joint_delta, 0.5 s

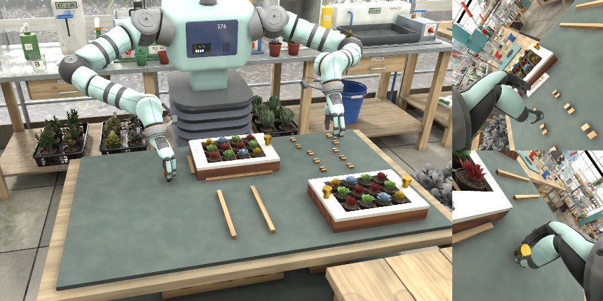R joints 53 64 -67 110 55 -60 73, 499 -213 39, 0 0 -100, 97 26 0, 23, tips 13 20 105, 17 56 106, 4 56 106. L joints 41 67 -35 112 72 -84 73, 516 294 133, 0 0 -100, -100 0 0, 50, tips 13 -8 104, 18 -71 106, 4 -71 105. Torso joints 271. Base. Camera 1549 -258 699, -85 18 -49, 21 98 0

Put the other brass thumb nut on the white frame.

R500500500500500500500482t501509498i500492499m500495499 L500500500500500500500499t500500500i500500500m500500500 B500500500
